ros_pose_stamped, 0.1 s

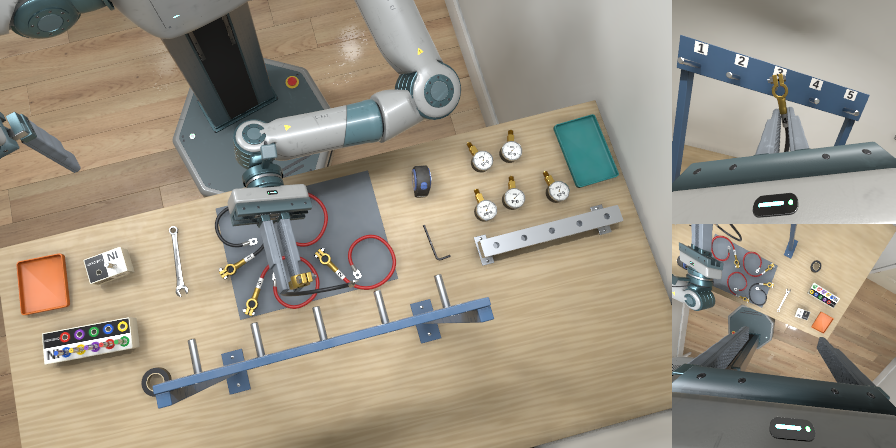R 382 -358 1383, 0 0 -100, 0 -100 0, 128. L 644 -125 1199, 96 -24 17, -29 -86 42, 13. Base. Camera 738 -94 2051, -16 9 -98, 50 86 0
right_pose: {position: {x: 0.3816, y: -0.3576, z: 1.3829}, orientation: {x: -1.000, y: 0.000, z: 0.001, w: 0.000}}
right_gripper: {position: 0.1280}
left_pose: {position: {x: 0.6441, y: -0.1248, z: 1.1991}, orientation: {x: 0.643, y: 0.061, z: 0.719, w: 0.258}}
left_gripper: {position: 0.0130}
base: {forward: 0.0000, left: 0.0000, turn_left: 0.000}

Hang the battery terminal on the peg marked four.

right_pose: {position: {x: 0.3815, y: -0.3578, z: 1.3829}, orientation: {x: -1.000, y: 0.000, z: 0.001, w: 0.001}}
left_pose: {position: {x: 0.6339, y: -0.1878, z: 1.1999}, orientation: {x: 0.643, y: 0.059, z: 0.718, w: 0.259}}
left_gripper: {position: 0.0000}
base: {forward: 0.0001, left: 0.0001, turn_left: 0.000}
